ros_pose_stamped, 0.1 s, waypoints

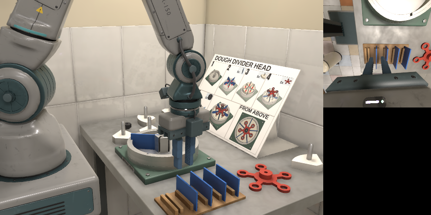R 375 -107 924, 0 0 -100, 99 10 0, 22. Base. Camera 23 -659 1257, 45 84 -30, 88 -47 0
pose: {position: {x: 0.3751, y: -0.1066, z: 0.9244}, orientation: {x: -0.670, y: -0.743, z: -0.001, w: 0.002}}
gripper: {position: 0.0217}
base: {forward: 0.0000, left: 0.0000, turn_left: 0.000}

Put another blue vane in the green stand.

pose: {position: {x: 0.3743, y: -0.1260, z: 0.9020}, orientation: {x: -0.705, y: -0.710, z: -0.001, w: 0.002}}
base: {forward: 0.0006, left: 0.0000, turn_left: 0.000}
